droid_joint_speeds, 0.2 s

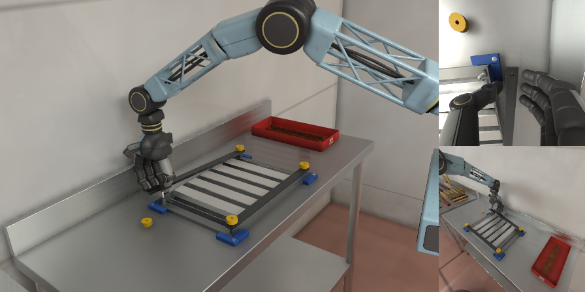R joints -14 58 -15 67 15 57 17, 902 89 45, -1 0 -100, 94 -34 -1, 36, tips 0 -30 176, 30 28 178, 0 29 178, -30 28 178. Torso joints 469. Camera 169 1003 665, 45 -80 -40, -88 -47 -5

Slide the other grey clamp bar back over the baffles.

[0.00, 0.00, 0.00, 0.00, 0.00, 0.00, 0.00, 0.81, 0.000, 0.018, -0.001, 0.000, -0.018, 0.000, 0.000, -0.027, 0.000, 0.000, -0.020, 0.000, 0.000]
